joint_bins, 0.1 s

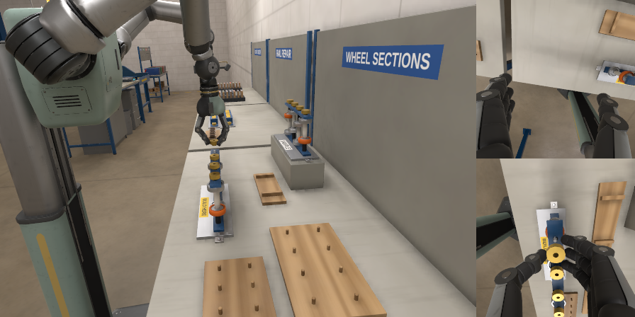R joints 124 -3 -123 112 -46 20 -153, 406 48 204, 1 0 -100, 100 -7 1, 25, tips 0 -22 145, 23 17 146, 0 21 147, -23 16 146. L joints 147 57 -140 126 -75 23 -121, 425 331 301, 0 0 -100, 0 -100 0, 126, tips 0 76 145, 23 -74 147, 0 -74 147, -23 -74 147. Torso joints 847. Base. Camera 332 -915 488, 15 93 -35, 98 -17 -5

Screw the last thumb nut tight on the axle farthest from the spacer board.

125 125 126 124 129 128 127 19 128 129 128 128 128 128 128 128 128 128 128 128 128 128 128 128 128 128 128 255 128 128 128 128 128 128 128 128 128 128 128 128 128 128 128 128
